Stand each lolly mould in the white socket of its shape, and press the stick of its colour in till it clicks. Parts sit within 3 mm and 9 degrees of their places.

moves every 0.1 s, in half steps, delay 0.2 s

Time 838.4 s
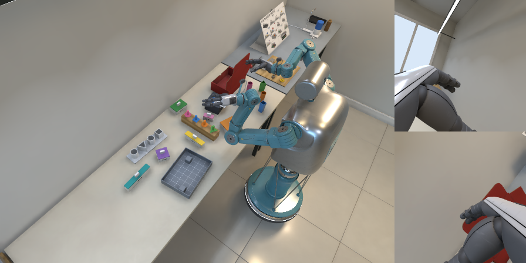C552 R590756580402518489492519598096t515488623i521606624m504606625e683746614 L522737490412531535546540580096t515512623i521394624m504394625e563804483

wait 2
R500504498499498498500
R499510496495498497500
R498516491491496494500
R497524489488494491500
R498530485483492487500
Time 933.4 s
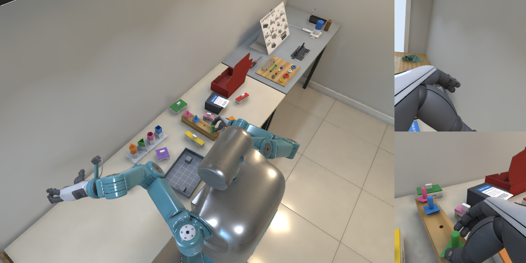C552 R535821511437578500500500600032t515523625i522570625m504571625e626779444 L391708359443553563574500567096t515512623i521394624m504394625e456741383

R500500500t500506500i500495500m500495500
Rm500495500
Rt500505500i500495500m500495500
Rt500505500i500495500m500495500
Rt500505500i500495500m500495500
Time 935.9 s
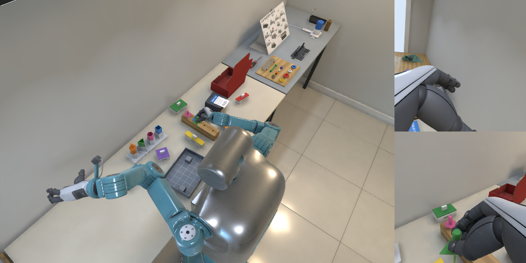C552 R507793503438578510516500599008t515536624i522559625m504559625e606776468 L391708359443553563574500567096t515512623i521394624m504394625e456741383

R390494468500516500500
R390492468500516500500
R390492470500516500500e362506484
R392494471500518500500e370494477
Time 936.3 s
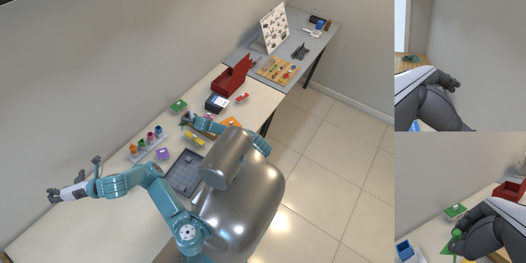C552 R485792497440578517527500596008t515536624i522559625m504559625e575789468 L391708359443553563574500567096t515512623i521394624m504394625e457741383

R392494471502518500500e376484469
R392494469502516500500e382476462
R392494469500516502500e388464463
R392498469500518502500e391454458
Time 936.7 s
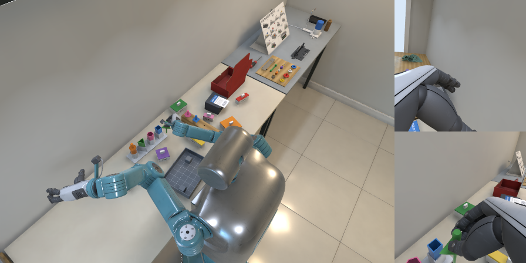C552 R461790491442578525539500592008t515536624i522559625m504559625e547788462 L391708359443553563574500567096t515512623i521394624m504394625e456741383

R392502471500518500500e393446448
R396508471500516500500e402436446
R411522475500512500500e423436456
R436532484500508502500e443446465
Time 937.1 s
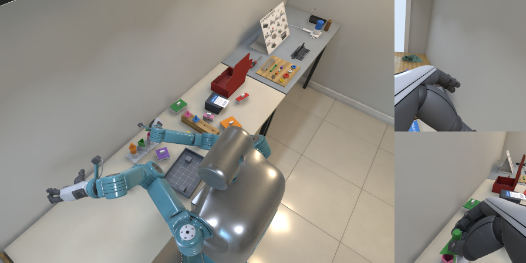C552 R439790485446578532551500586008t515536624i522559625m504559625e523779453 L391708359443553563574500567096t515512623i521394624m504394625e456741383

R467526494500504502500e472470479
hold
hold
hold
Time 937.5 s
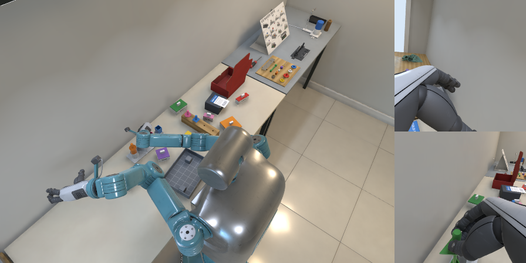C552 R427794482448577536556499583008t515536624i522559625m504559625e510767445 L391708359443553563574500567096t515512623i521394624m504394625e456741383

hold
hold
R498512501500494494500e499494506
R495524503499488487500e498490508
R495540503501490490500e499492506
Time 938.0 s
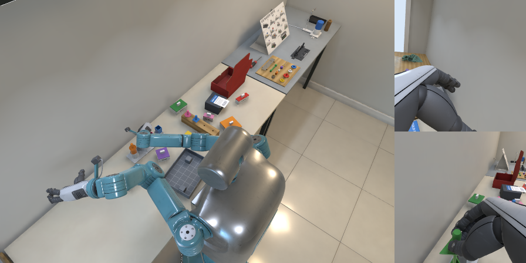C552 R427795482447577535555500583008t515536624i522559625m504559625e510767445 L391708359443553563574500567096t515512623i521394624m504394625e457741383

R498554500e499500504
R500556498e498502500
R500548500e497500495
R500534500e497498495
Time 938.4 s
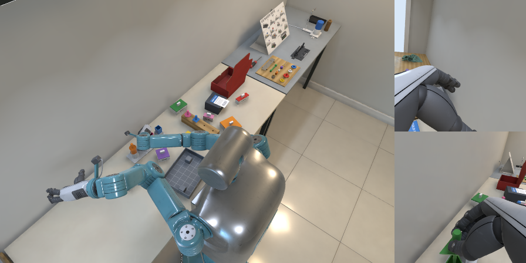C552 R427804482450581532550496586008t515536624i522559625m504559625e510766446 L391708359443553563574500567096t515512623i521394624m504394625e456741383

R500524500e497500497
R500518500e496500499
R500516500e497498497
R500514500e495498497
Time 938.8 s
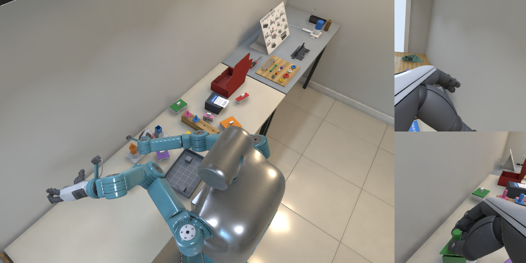C552 R427811482450580532550496586008t515536624i522559625m504559625e510766445 L391708359443553563574500567096t515512623i521394624m504394625e456741383

R498514500e494496492
R498520501e492496490
R497522503t499511496i499492497m500495498e493498488
R500520502e496502493
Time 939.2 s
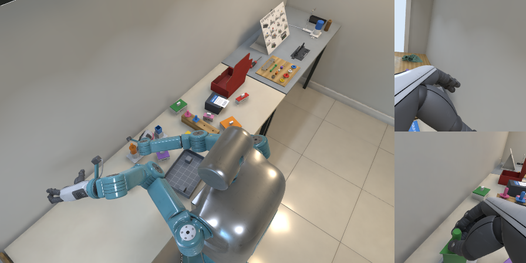C552 R426813482450580533550496586007t516536624i522559625m504559625e509765444 L391708359443553563574500567096t515512623i521394624m504394625e457741383

hold
hold
hold
R502504499
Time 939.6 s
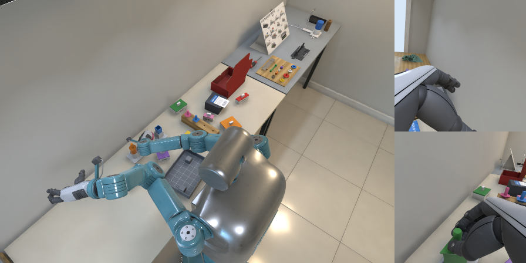C552 R426814483450580533550496586007t516536624i522558624m504558624e508765444 L391708359443553563574500567096t515512623i521394624m504394625e457741383

R505490497e505490522
R502472499e504478526
R502460500t499510497i499495498m501496499e500474525
R502472500t499511497i499494499e500482516
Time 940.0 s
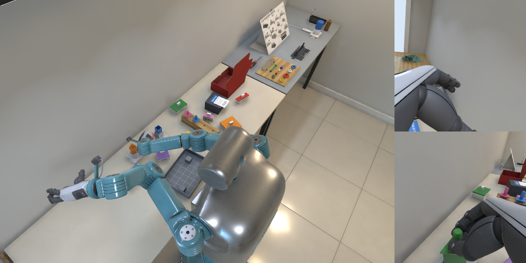C552 R426813482450581532550496587007t515536624i522558625m504558624e509764446 L391708359443553563574500567096t515512623i521394624m504394625e456741383

R500490500
Ri499494498
hold
hold
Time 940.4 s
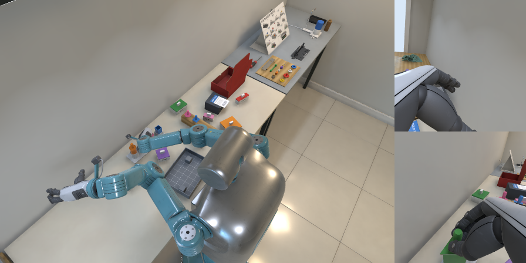C552 R427808482450581532550496586008t515536624i521558625m505559625e509760449 L391708359443553563574500567096t515512623i521394624m504394625e456741383

R500516498500506500500
R498530500500510500500
R497532497500508500500
R498522500
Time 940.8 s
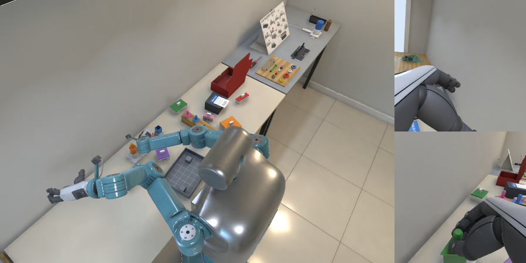C552 R427811482452581534553497585008t514536624i521558625m505559625e507761445 L391708359443553563574500567096t515512623i521394624m504394625e456741383

R502512500
hold
Rt500512496i500493498m500495498
hold
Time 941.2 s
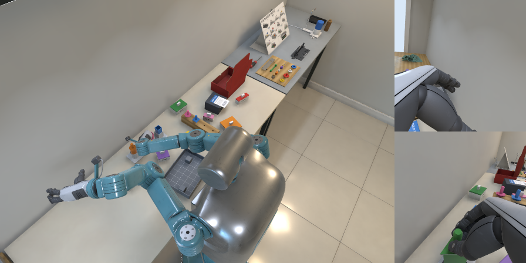C552 R426813482452580535555496584008t515536624i521558625m505559625e506762442 L391708359443553563574500567096t515512623i521394624m504394625e456741383

hold
Rt500506498i499497499m500498499
Rt499500500i499500500m501500500
Rt500499500i500501500m500501500
Rt500498500i500502500m500502500
Rt500498500i500502500m500502500
Rt500498500i500503500m500503501
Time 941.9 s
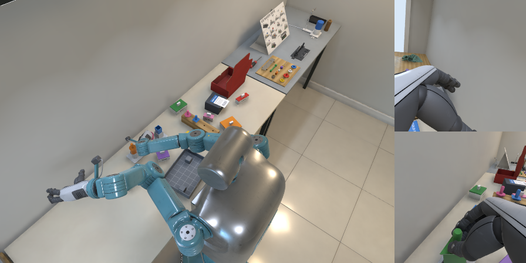C552 R426813482452580535554496584010t515534625i521559625m505560625e506762442 L391708359443553563574500567096t515512623i521394624m504394625e456741383

Rt500492500i500508500m500510501
Rt500491500i500509500m499514501
Ri500508500m499514500
Ri500503500m499510500
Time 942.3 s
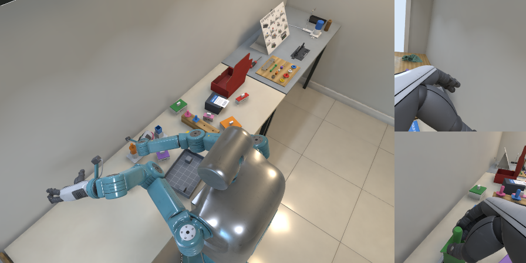C552 R426814482452581535554496584021t515529625i521565625m505565625e506762442 L391708359443553563574500567096t515512623i521394624m504394625e456741383

Ri500501500m500502500
Rm500496500
Rm500494500
hold
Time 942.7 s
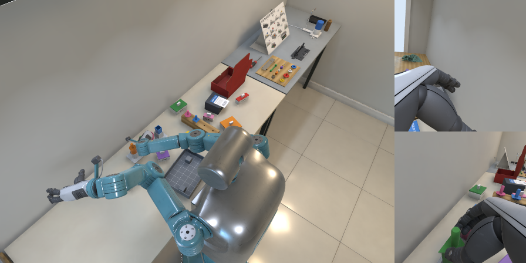C552 R427814482452581535554497584034t515524625i521570625m504576625e506762442 L391708359443553563574500567096t515512623i521394624m504394625e456741383

R505484495
R518458486
R540440489
R563436504500498500500
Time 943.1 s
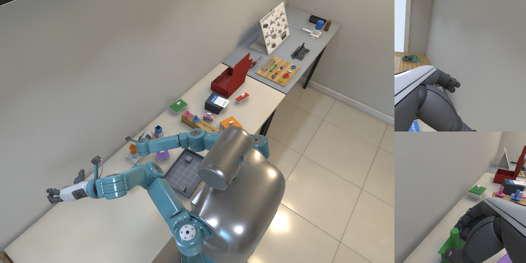C552 R427812481452581535554497584032t515524625i521570625m504570625e507762444 L391708359443553563574500567096t515512623i521394624m504394625e456741383

R582446525500496502500e576494600
R594466544501494502500e591496597
R599486558501494504500e602502588
R597498566501494504500e608504577
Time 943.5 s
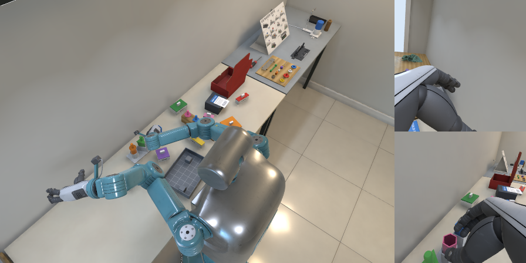C552 R444799485450580534552497585032t515524625i521570625m504570625e524761467 L391708359443553563574500567096t515512623i521394624m504394625e457741383

R596500568501492504500e611498565
R594502567501492502500e614494554
R594502567501492504500e617492542
R594504567499492504500e617486534
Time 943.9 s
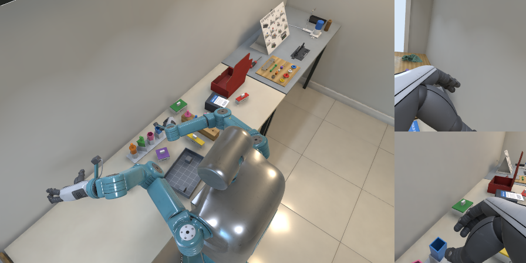C552 R464799499445577532547498588032t515524625i521570625m504570625e547761481 L391708359443553563574500567096t515512623i521394624m504394625e456741383

R594502567501492504500e618478524
R594502567501492504500e614472514
R594502569501494504500
R594506567501494504500
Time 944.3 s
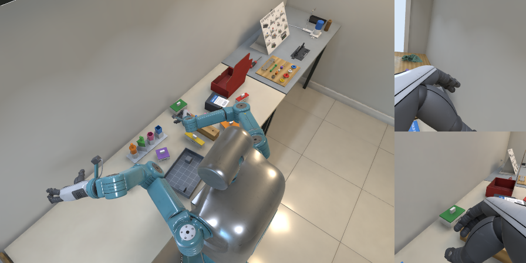C552 R484799513441575528542499591032t515524625i521570625m504570625e572757487 L391708359443553563574500567096t515512623i521394624m504394625e456741383

R592506569501492504500
R589510572501492504500
R573520570501494504500
R544536563501494504500
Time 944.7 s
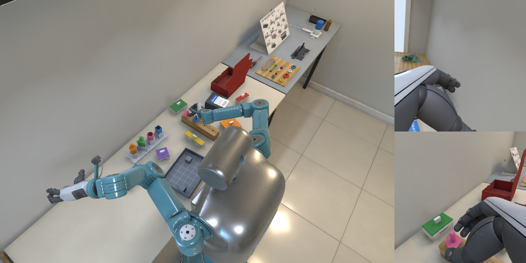C552 R501800526437574526538499593032t515524625i521570625m504570625e589752486 L391708359443553563574500567096t515512623i521394624m504394625e456741383

R517536546
hold
R499504504
hold
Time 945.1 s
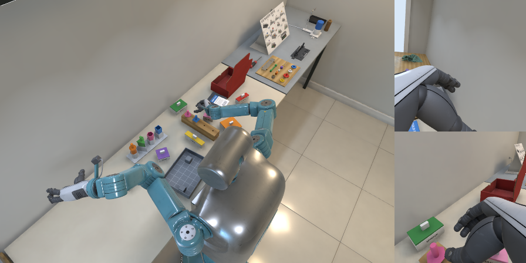C552 R509806537435572524535500594032t515524625i521570625m504570625e598750484 L391708359443553563574500567096t515512623i521394624m504394625e456741383

R500500500
R495504503
R475526510
R453550515e444532510
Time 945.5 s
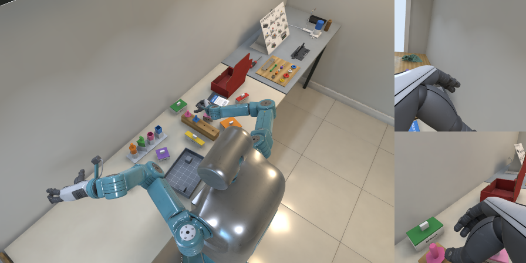C552 R508807538435572524535500594032t515524625i521570625m504570625e597750484 L391708359443553563574500567096t515512623i521394624m504394625e456741383

R448558518
R456548518
R468538511
R477526509
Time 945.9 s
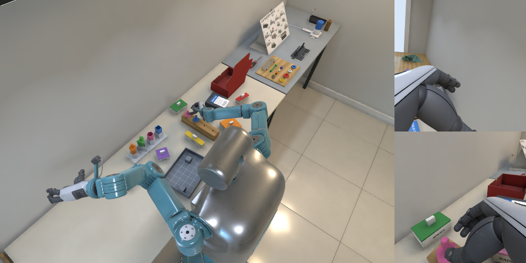C552 R500816541435572524535500594032t515524625i521570625m504570625e588756485 L391708359443553563574500567096t515512623i521394624m504394625e456741383

R486514505
hold
R500500500
hold
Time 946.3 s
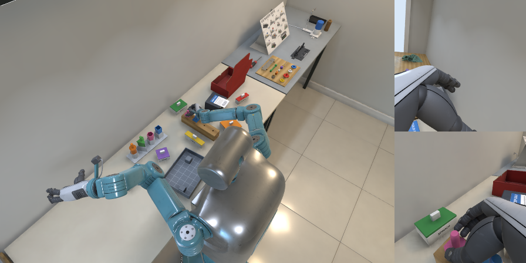C552 R495821542435572524535500594032t515524625i521570625m504570625e582760485 L391708359443553563574500567096t515512623i521394624m504394625e456741383

hold
Rt501505500i500495500m500496501
hold
Rt500505500i500495500m500495500
Rt500505500i500495500m500494500
Rt500504500i500495500m500494500
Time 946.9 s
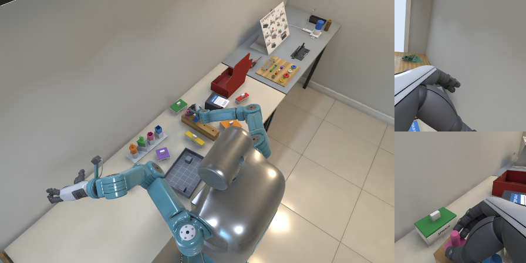C552 R495821542435572524535500594025t515527625i521567625m504568626e581760485 L391708359443553563574500567096t515512623i521394624m504394625e456741383

Rt500504500i500494500m500494500
Rt500505500i500494500m500494500
Rt500505500i500494500m500494500
Rt500500499i500499500m500494500
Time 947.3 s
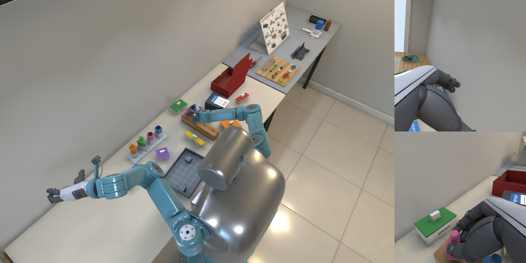C552 R495821542435572524535500594012t515532625i521560626m504560626e581760485 L391708359443553563574500567096t515512623i521394624m504394625e456741383

Rt500505498i500496498m500498498
Rt501511496i500494497
Rt501516495i499492497m501498498
R500484500m501496498
